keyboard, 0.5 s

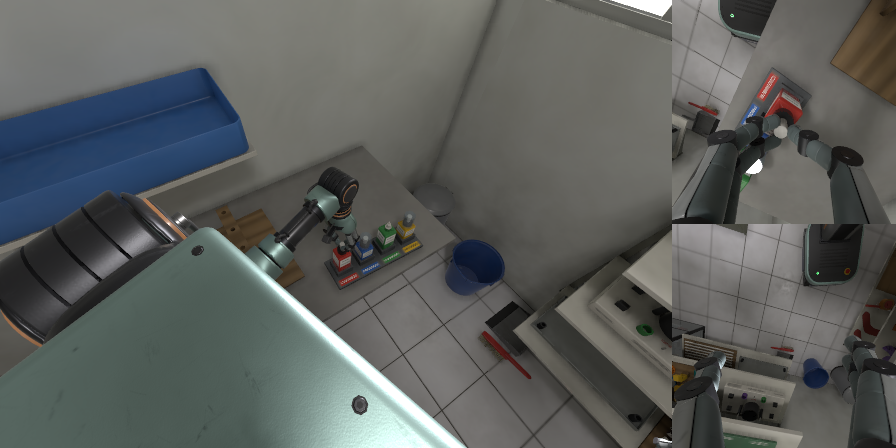R 516 507 -83, 0 100 0, -77 0 64, 126, tips 0 -75 146, 12 74 147, -12 74 147. L 14 706 427, 4 100 -2, -87 5 50, 6, tips 0 12 145, 12 -12 147, -12 -10 146. Base. Head 40 55. Camera 875, 0 82 57, 100 0 0

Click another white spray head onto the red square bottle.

L> a51 r30 w3 k2 q22 j5 z39 thumb 0 20 1 index 0 -19 0 middle 0 -21 1
